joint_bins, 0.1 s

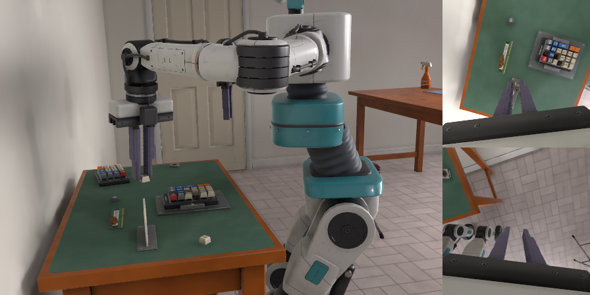R joints 101 91 -99 123 -89 92 -143, 327 -411 912, 0 0 -100, -9 -100 0, 33. L joints 76 79 -73 114 90 -86 -12, 409 363 909, 10 -10 -99, -72 -69 0, 16. Torso joints 335. Base. Camera 71 1297 1181, 16 -96 -22, -99 -16 -4

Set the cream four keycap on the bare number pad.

128 128 128 128 128 128 128 66 124 125 128 134 129 128 98 28 128 128 128 128
